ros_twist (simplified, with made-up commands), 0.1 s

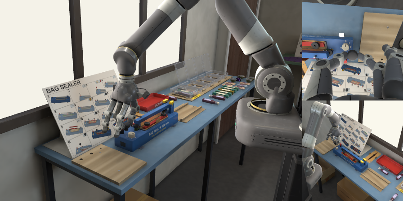R 589 46 115, 1 2 -100, 29 96 2, 25, tips 0 -25 175, 30 94 176, 0 23 177, -30 94 176. Base. Camera 195 1032 595, 27 -90 -34, -96 -29 3

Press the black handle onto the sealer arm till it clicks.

twist: {linear: {x: -0.042, y: -0.259, z: 0.099}, angular: {x: 0.00, y: 0.00, z: 0.00}}
gripper: {position: 0.010}
thumb: {thumb_x: 0.000, thumb_y: 0.000, thumb_z: 0.000}
index: {index_x: 0.000, index_y: 0.000, index_z: 0.000}
middle: {middle_x: 0.000, middle_y: 0.000, middle_z: 0.000}
ring: {ring_x: 0.000, ring_y: 0.000, ring_z: 0.000}
cmd_vel: {linear: {x: 0.000, y: 0.000}, angular: {z: 0.00}}
